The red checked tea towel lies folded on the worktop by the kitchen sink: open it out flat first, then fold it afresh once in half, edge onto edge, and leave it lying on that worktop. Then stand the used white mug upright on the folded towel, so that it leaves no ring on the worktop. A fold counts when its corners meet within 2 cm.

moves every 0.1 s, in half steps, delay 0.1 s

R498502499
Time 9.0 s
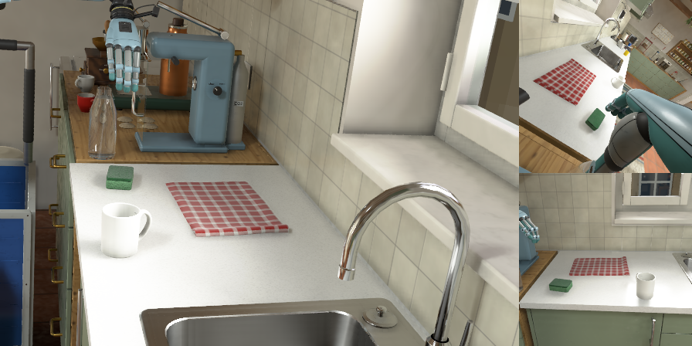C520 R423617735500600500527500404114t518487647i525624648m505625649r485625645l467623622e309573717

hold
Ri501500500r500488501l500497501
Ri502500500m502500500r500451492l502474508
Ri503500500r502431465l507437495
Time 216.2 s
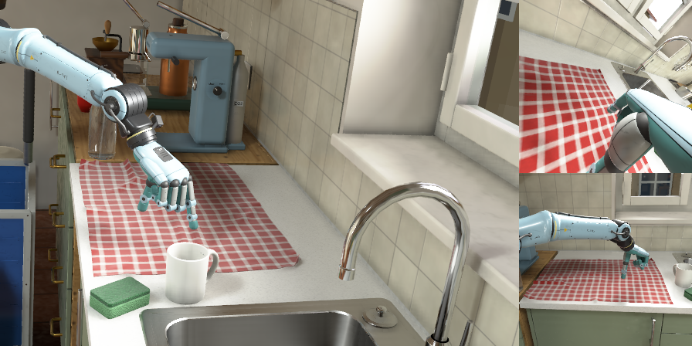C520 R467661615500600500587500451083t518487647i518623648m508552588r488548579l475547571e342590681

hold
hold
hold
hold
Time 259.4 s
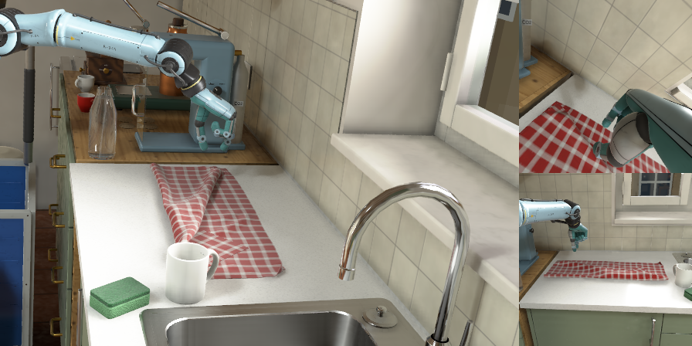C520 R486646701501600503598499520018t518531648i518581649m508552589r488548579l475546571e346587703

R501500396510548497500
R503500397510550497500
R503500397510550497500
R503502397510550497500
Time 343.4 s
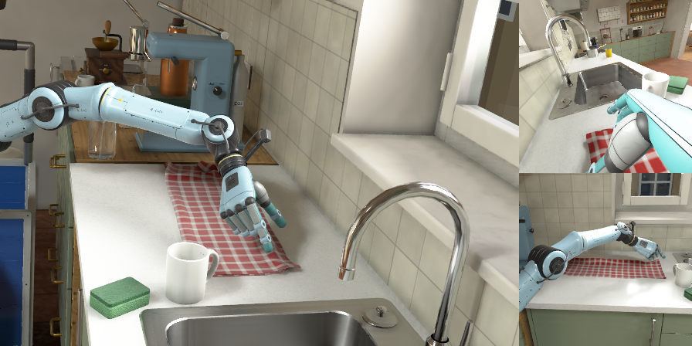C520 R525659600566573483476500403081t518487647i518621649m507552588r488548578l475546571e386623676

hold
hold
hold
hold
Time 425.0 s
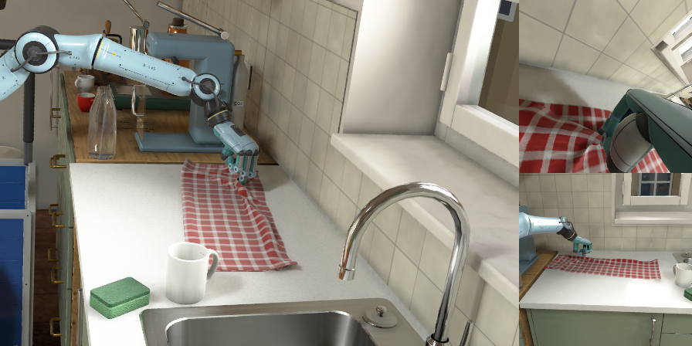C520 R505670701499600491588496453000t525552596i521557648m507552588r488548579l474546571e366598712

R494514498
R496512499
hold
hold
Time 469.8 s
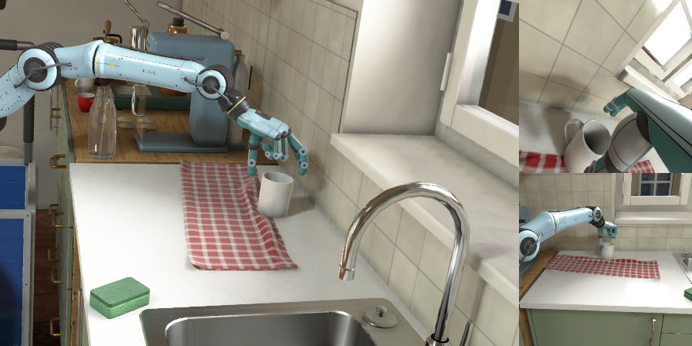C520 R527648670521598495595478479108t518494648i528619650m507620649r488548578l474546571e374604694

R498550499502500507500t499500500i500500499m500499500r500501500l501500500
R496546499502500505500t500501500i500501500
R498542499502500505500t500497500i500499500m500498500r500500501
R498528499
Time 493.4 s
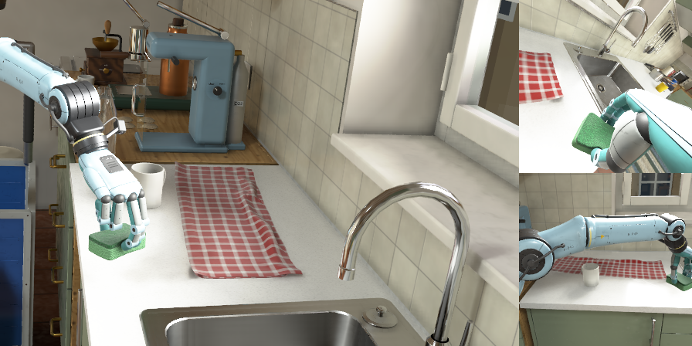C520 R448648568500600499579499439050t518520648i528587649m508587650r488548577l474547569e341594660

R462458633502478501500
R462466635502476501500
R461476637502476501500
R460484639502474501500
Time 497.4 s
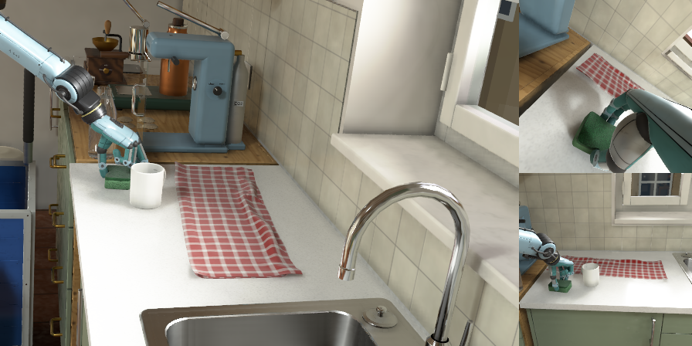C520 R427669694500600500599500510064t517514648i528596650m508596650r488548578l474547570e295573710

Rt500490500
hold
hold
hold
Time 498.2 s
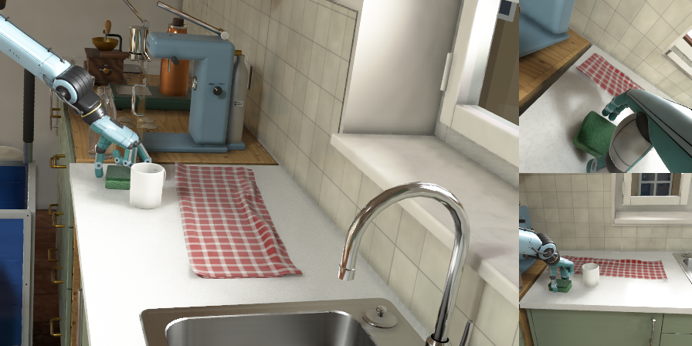C520 R427669694500600500599500510086t517504648i528607650m508607649r488548579l475546571e295573710

hold
R496474499t501498500i500502500m500503500
R496444499501502498500t501495500i500506500m500506500
R496414499499504496500t500492500i500509500m500509500
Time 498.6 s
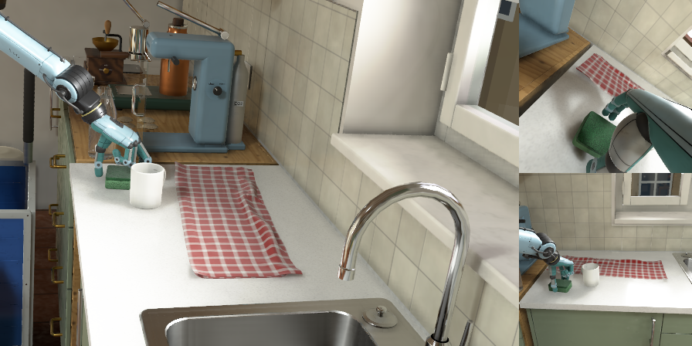C520 R427668694500600500599500510088t518503648i528608650m508608649r488548579l475546571e295573710

R496400499500504494500t500493500m500507500
R498396495500504494500
R505396487501506492500i500501500
R521416461502514490500
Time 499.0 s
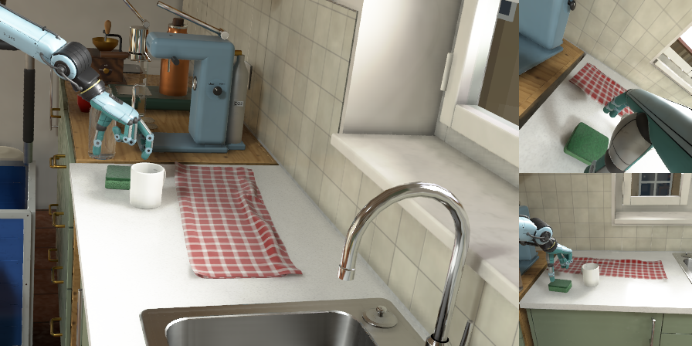C520 R427652694504600500600496508104t518495648i529617650m508616649r488548579l475546571e289573711

R541438434499520485500
R557466408500526483500
R565484396499528480500
R569494391499530480500
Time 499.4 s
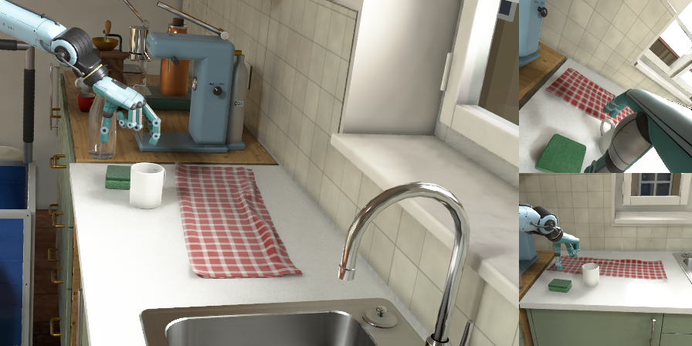C520 R436641681512599499599488495105t518494648i529617650m508617649r488548579l475546571e292572710

R567498392497528480500
R557500408498524482500
R544502426497518484500
R526502456
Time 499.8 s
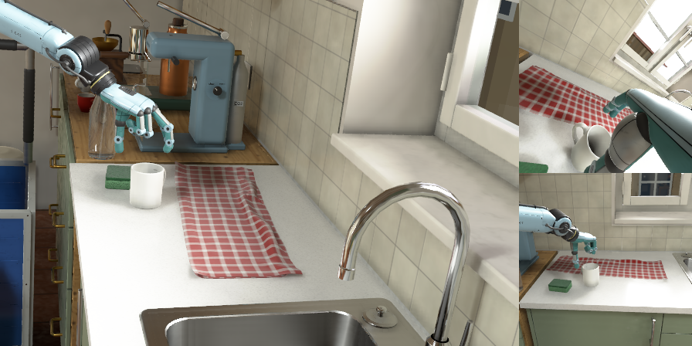C520 R446640666522598496596478482105t518494648i529617650m508617649r488548579l475546571e300573707

R513504477498506495500
hold
hold
hold
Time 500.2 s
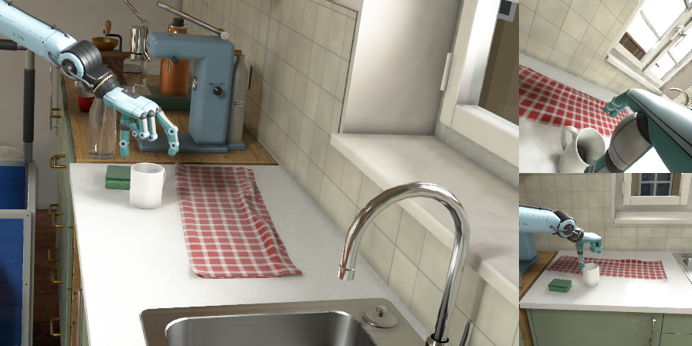C520 R448641663523597495595476479105t518494648i529617650m508617649r488548579l475546571e302573707

hold
hold
hold
R495500496
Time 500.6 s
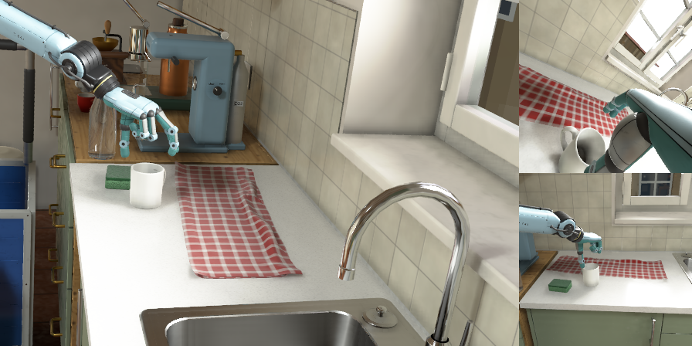C520 R448641663523597494595476479105t518494648i529617650m508617649r488548579l475546571e302573707

hold
hold
hold
hold
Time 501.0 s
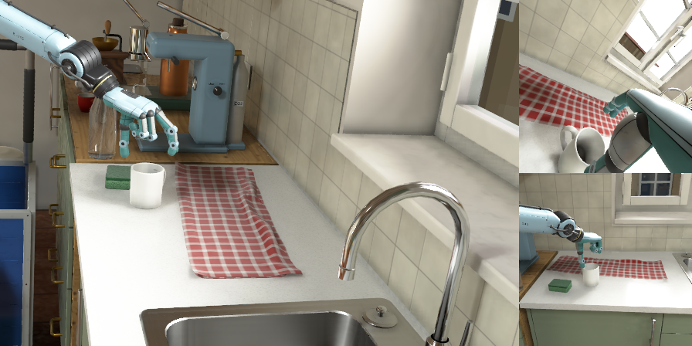C520 R448641663523597494595476479105t518494648i529617650m508617649r488548579l475546571e301573707

R498526499501500503500
R500548500502500507500
R500566500503500510500
R500568500503500510500
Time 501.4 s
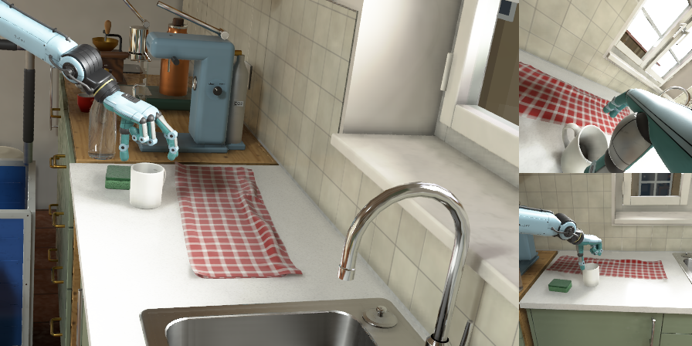C520 R448646663521598495595479479105t518494648i529617650m508617649r488548579l475546571e304573706

R498560499502500507500
R498554499502500507500
R498548499
R499542497501500504500
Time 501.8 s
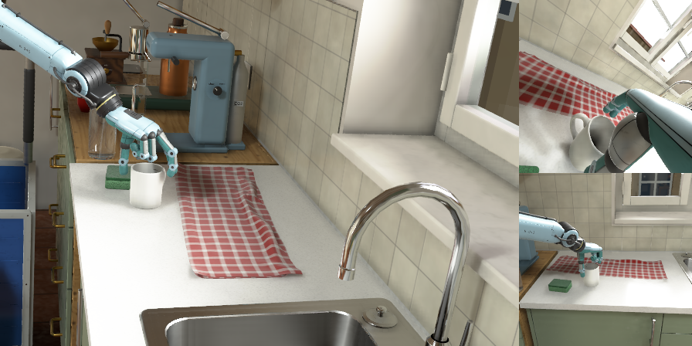C520 R448654664517598496596483479105t518494648i529617650m508617649r488548579l475546571e306574705

R497530497
hold
R496506499
hold
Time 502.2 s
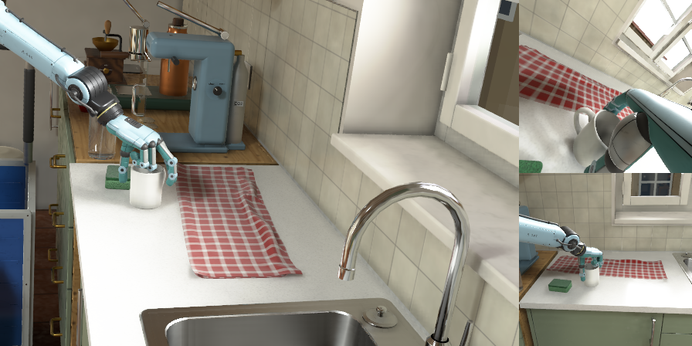C520 R448659663516599496596484479105t518494648i529617650m508617649r488548579l475546571e308574704

hold
Rt500503500i500498500m500497500
Rt500507500i500494500m500494500
Rt500509500i500491500m500491500
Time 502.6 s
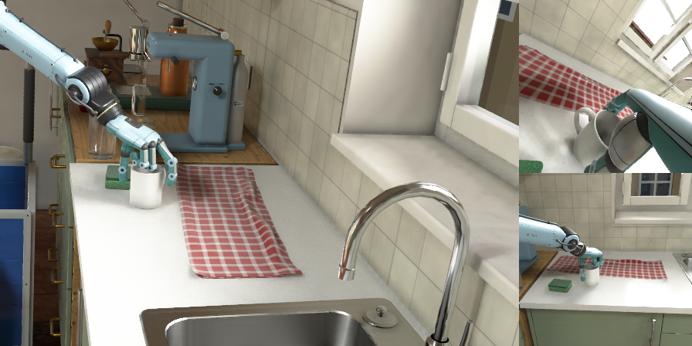C520 R448659664516599496596484479101t518497648i529615650m508615649r488548579l475546571e308574704

Rt500510500i500490500m500490500
Rt500510500i500490500m500489500
Rt500511500i500490500m500489500
Rt500498500i500491500m500495500
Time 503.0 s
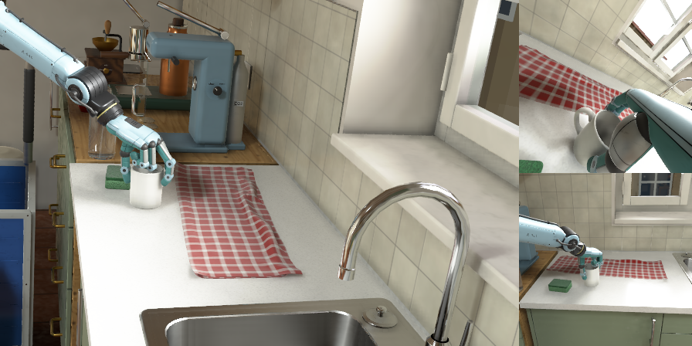C520 R448659664515599496596484479075t518509648i529601650m508601650r488548579l475546571e308574704

Rt500499500i500501500m500499500
Rt500511500i499498500m500496499r500500498l500501499
Rt501524498i499494499m500491498r500500496l500500497
Rt501530497i499488499m500487497l501500497
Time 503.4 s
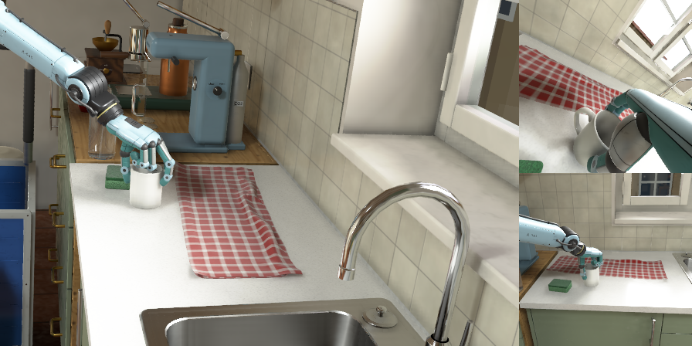C520 R448659664515599496596484479074t518509648i528600650m508600649r488548578l475547570e308574704

Rt501527497r500500496l501501497
Rt501528497i499485499m500484497r500500497l501501497
Rr500500497l500501497
Rr500500497l500500497
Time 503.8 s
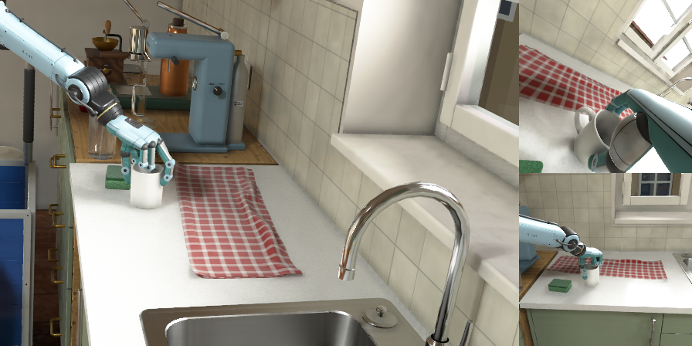C520 R448659664515599496596484479072t518510648i529599649m508600649r489548572l475548565e309574704

Rr499501497l500501497
Rt502529496m499485497r499501497l500501497
hold
Rr500501498l500501498
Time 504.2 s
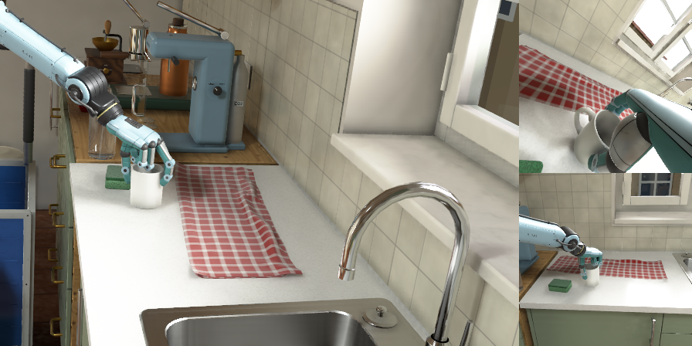C520 R448659664515599496596484479072t518510648i528599649m507600649r488549569l474549562e309574704

hold
hold
R496480499r500502499
R499460497
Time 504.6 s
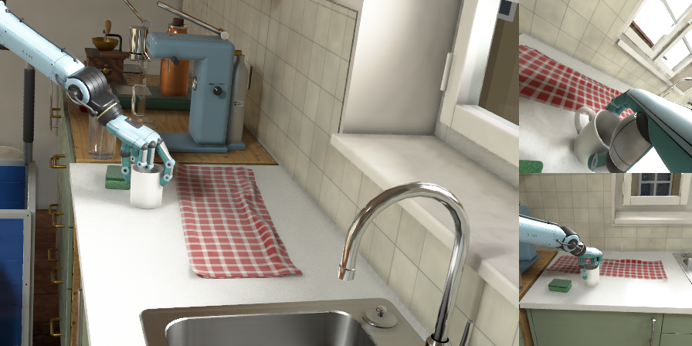C520 R448659664515599496596484479072t518510648i528599649m507600649r488550567l474549561e308574704

R505440498
R518436496
R544450495
R573468492
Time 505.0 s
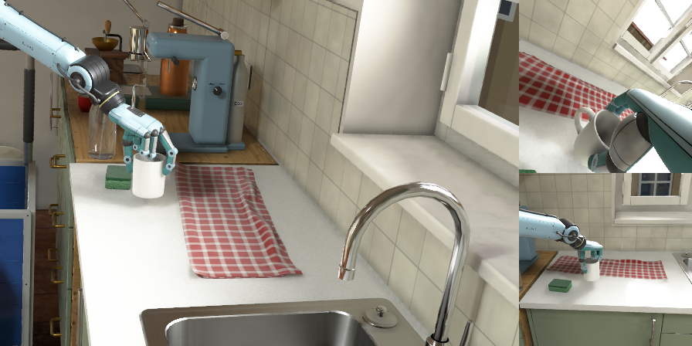C520 R451649663515599496596484479072t518510648i528599649m507600649r488551567l474549560e309574704

R595484490
R608496490
R611498487
R613498488
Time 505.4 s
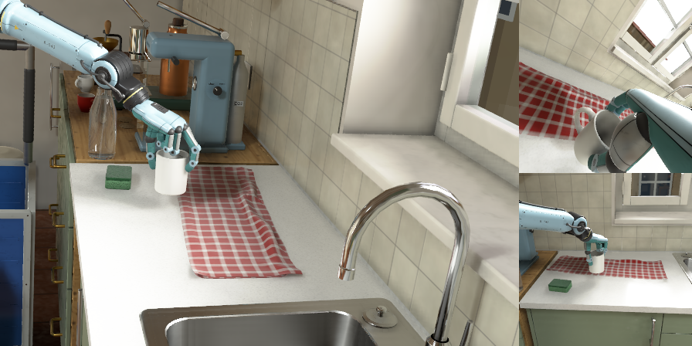C520 R465648662515599496597485479072t518510648i528599649m507600649r488551567l474549560e319576701

R613498488
R610500491501500498500
R594510492
R575520493
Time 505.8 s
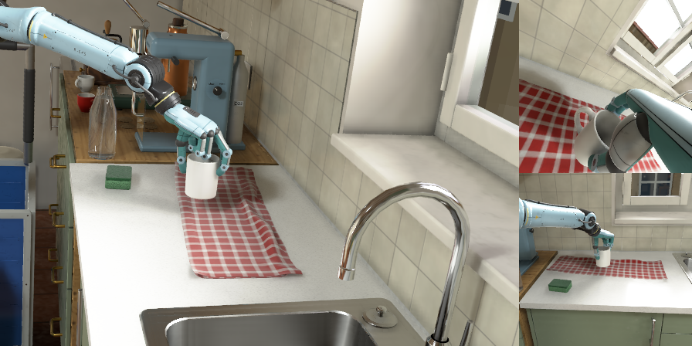C520 R486648660515599496597485479072t518510648i528599649m507600649r488551567l474549560e340583695

R546534496
R522544497
R505544498
R498536499
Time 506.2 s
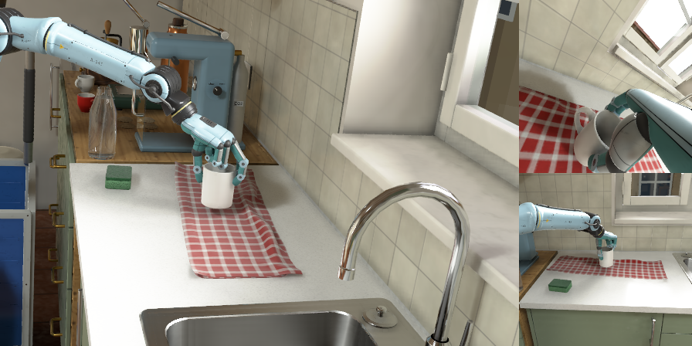C520 R492654660515599496597485479072t518510648i528599649m507600649r488551567l474549560e347586694

R496528499
R498522499
R498514499
hold
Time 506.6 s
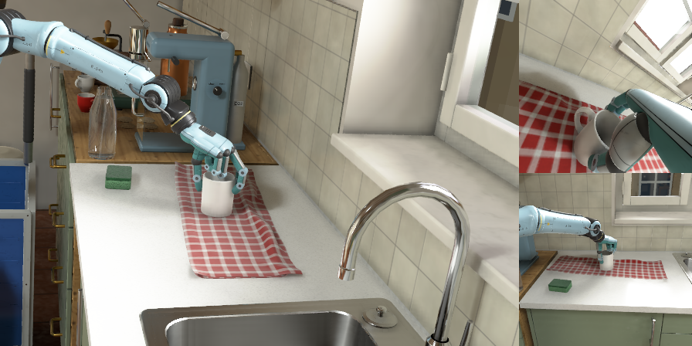C520 R492658660515599496596484479072t518510648i528599649m507600649r488551567l474549560e347586694

hold
hold
R496502499t500514499i499493500m500492499
Rt500499500i500499500m500499500
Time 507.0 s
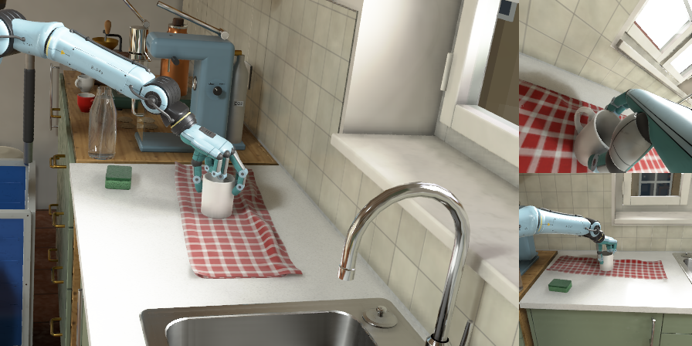C520 R492659660515599496596484479072t518510648i528599649m507600649r488551567l474549560e347587694

Ri500501500m500501500
hold
Rt500501500i500501500m500501500
Rt500499500i500501500m500501500
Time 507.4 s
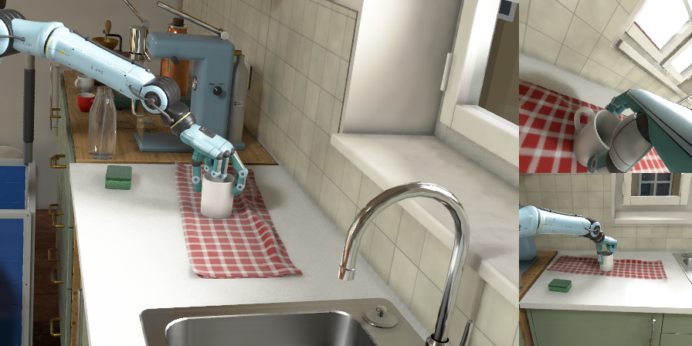C520 R492659660515599496596484479076t518508648i528601649m507601649r488551567l474549560e347586694

Rt500496500i500505500m500505500r500500501l500500501
Rt500492500i500509500m500509500r500500504l501497503
Rt500491500i500510500m500510500r500499505l501498506
Rt500492500i500509500m500509500r500496506l500499504
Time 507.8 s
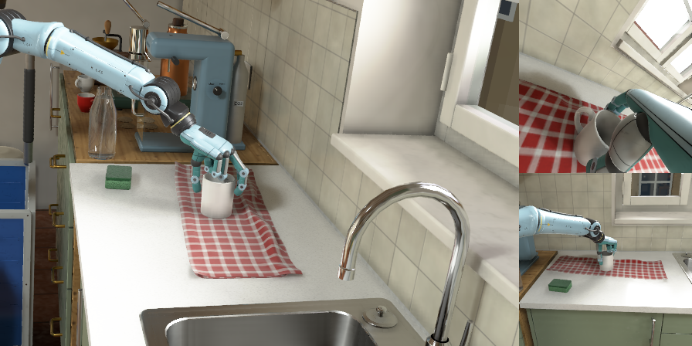C520 R492659660515599496596484479089t518502648i528608650m507609649r488551570l474547563e347586694

Rr500497505l500499503
Rr500499505l500500502
hold
Rr500500502l501500502
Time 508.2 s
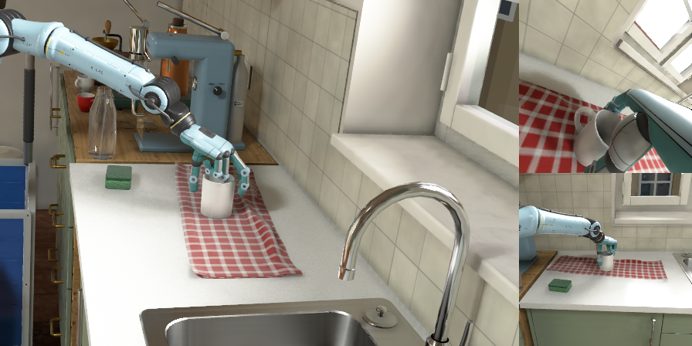C520 R492659660515599496596484479102t518495648i529616649m507615649r489548577l474547568e347586694

Rr500500502l501500502
Rl500500502
Rl500500502
hold
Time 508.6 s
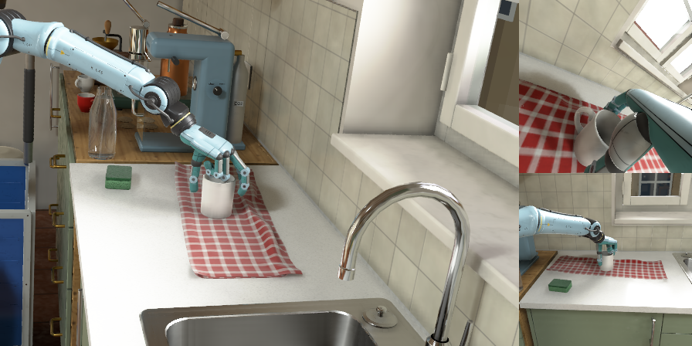C520 R492659660515599496596484479102t518495648i529616649m507615649r489548579l474547570e347586694

hold
R498476499
R498450499499500497500
R498424499
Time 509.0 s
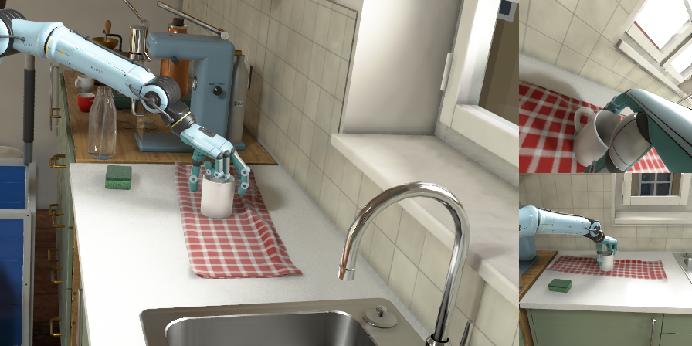C520 R492656660516599496596484479102t518495648i529615649m507615649r489548579l474547571e347586694

R496414501499500496500
R492412499
R484414496499500496500
R459422489
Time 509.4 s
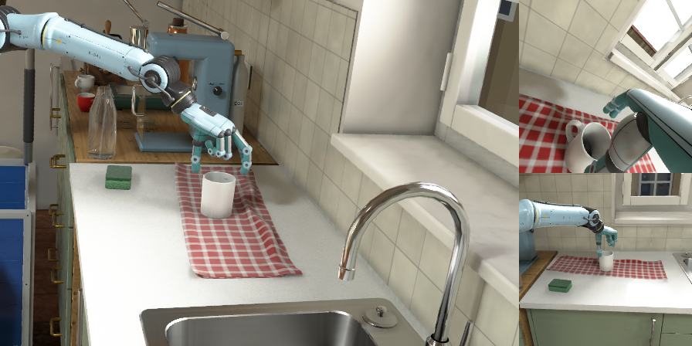C520 R492642660518598496596482479102t518495648i529615649m507615649r489548579l474547571e344584695

R433434480
R404446472
R386454467
R378462466
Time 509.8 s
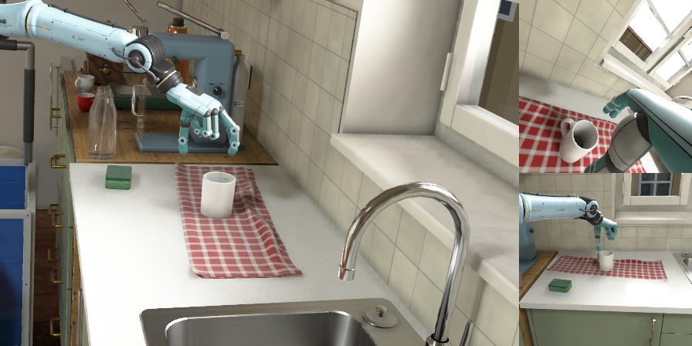C520 R482633657519598496596481479102t518495648i529615649m507615649r489548579l474547571e336581696

R376464466
R376466466
R383468466
R400472472
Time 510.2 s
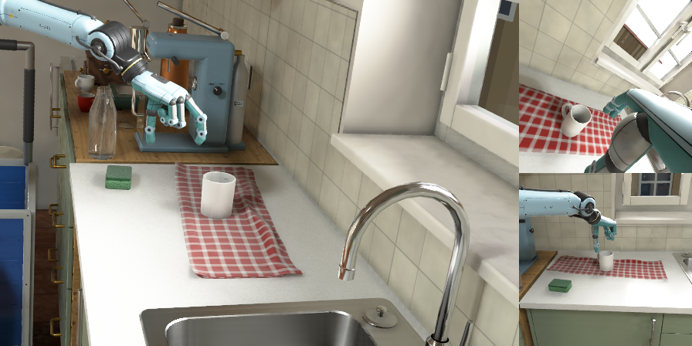C520 R462627651519598496596480479102t518495648i529615649m507615649r489548579l474547571e320576698

R423478478
R452488487
hold
hold
